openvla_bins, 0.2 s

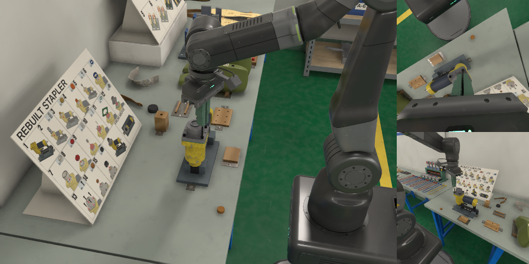R 11 -31 1088, -1 78 62, -59 50 -64, 3. Base. Camera 1673, 1 -78 -62

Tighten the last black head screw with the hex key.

128 128 128 127 194 179 0 128 128 128
